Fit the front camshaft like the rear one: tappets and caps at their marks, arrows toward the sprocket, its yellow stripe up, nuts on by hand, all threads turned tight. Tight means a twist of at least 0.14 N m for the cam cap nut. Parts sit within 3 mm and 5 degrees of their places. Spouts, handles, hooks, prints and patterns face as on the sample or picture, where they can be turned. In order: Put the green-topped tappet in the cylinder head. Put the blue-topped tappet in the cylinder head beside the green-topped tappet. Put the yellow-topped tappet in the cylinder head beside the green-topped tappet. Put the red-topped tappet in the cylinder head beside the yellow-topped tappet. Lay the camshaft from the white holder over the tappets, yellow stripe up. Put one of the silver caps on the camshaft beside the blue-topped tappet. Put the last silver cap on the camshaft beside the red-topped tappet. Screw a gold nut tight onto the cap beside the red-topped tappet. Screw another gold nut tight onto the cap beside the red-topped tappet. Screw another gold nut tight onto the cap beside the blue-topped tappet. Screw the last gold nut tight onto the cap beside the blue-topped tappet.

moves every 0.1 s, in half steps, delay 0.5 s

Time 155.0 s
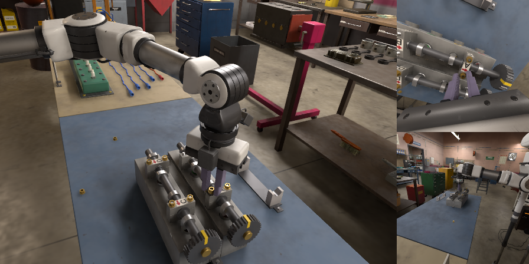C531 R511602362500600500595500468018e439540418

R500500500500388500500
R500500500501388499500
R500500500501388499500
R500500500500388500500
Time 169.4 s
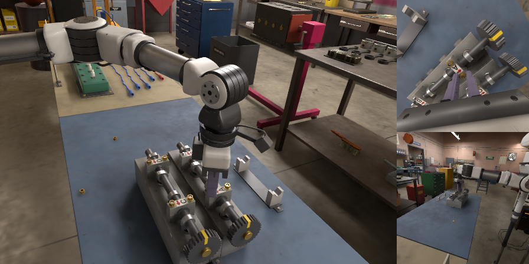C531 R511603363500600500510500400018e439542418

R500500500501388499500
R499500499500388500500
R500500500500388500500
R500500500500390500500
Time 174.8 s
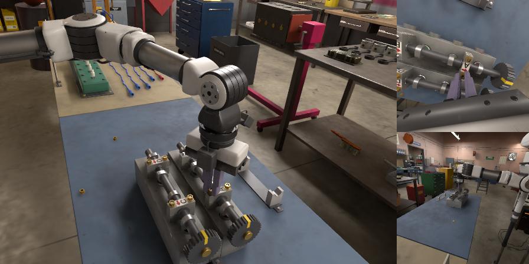C531 R511603362501600500571500429010e439541418

R500500500500568500500
R501500499500532500500
hold
hold
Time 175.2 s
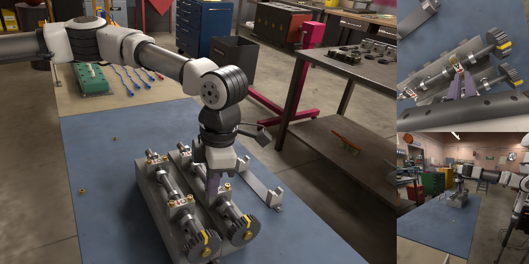C531 R511603362500600500496500400010e439543419

R500500500500500500510
R500500500500500500508
hold
hold
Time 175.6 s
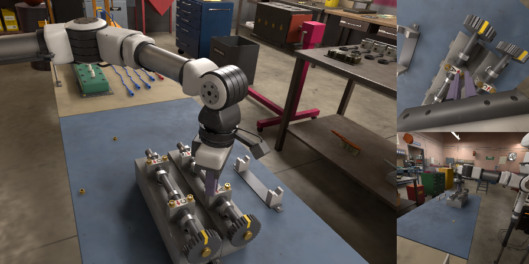C531 R511603363500600500465500406010e439543419

R500500500500496500500
R500500500500476500500
R500500500500450500500
R500500500500422500500
R500500500500400500500
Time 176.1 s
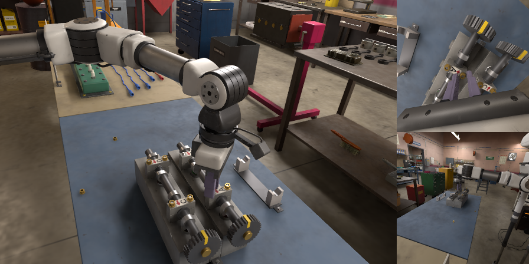C531 R511603362500600500465500406019e439543419

R500500500500390500500
R500500500500388500500
R500500500500390500500
R500500500500390500500
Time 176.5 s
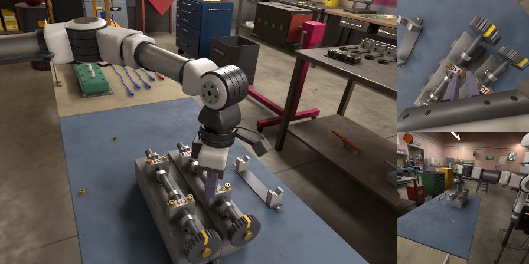C531 R511603362500600500491500400018e439542419

R500500500501388499500
R500500500501388499500
R500500500500388500500
R500500500500388500500
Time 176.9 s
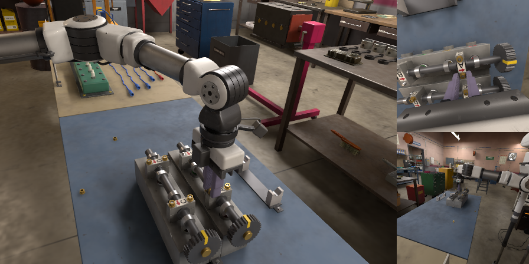C531 R511603362500600500566500425018e439541418

R500500500500388500500
R500500500500390500500
R500500500501390499500
R500500500501388499500
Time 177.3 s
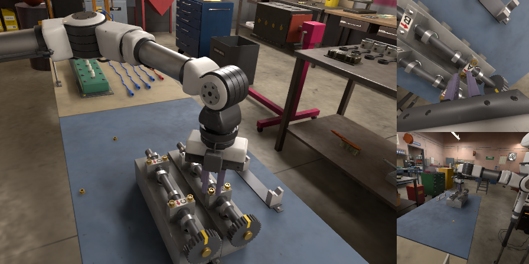C531 R511603362500600501600500499018e439539418

R500500500500388497500
R500500500500388500500
R499500501500388500500
R500500500501392499500
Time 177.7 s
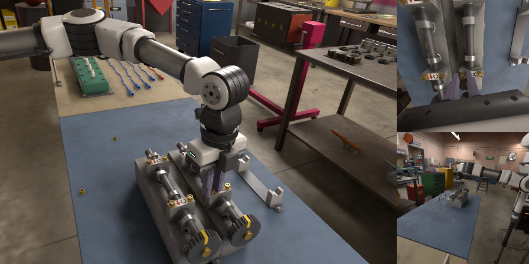C531 R511603362499600500568500573018e439538417

R500500500500412500500
R500500500500436500500
R501500501500466500500
R500498500500488500500
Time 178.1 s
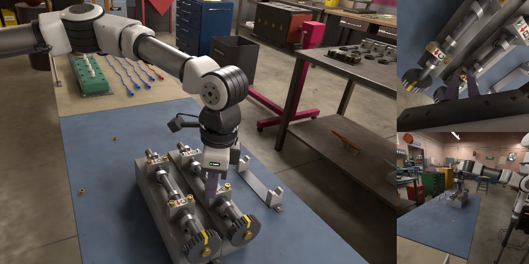C531 R511603362499600500491500600018e439535417

hold
hold
R500500500500502500483
hold
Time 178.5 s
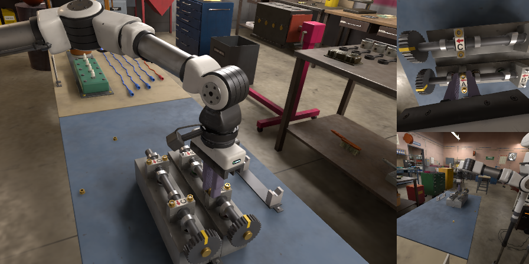C531 R511603362500600500437500578018e438534417

hold
hold
hold
hold
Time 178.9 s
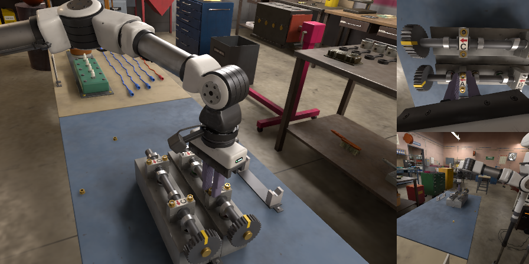C531 R511603362500600500436500577018e438534417

R500500500500502500500
R500500500500516500500
R500500500500538500500
R500500500500570500500
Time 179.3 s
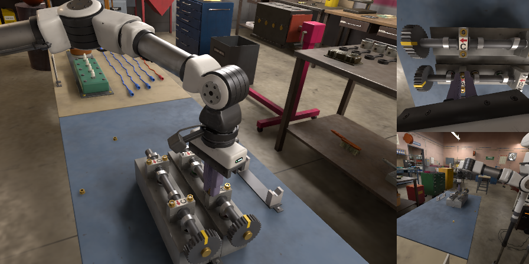C531 R511603362500600500436500577010e438534417

R500500500500596500500
R500500500500608500500
R500500500499610501500
R500500500499612501500
R500500500499612501500
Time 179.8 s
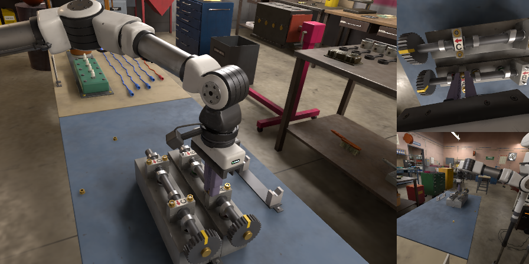C531 R511603362500600500461500592010e438535417

R500500500499612501500
R500500500499612501500
R500500500499610501500
R500500500500610500500
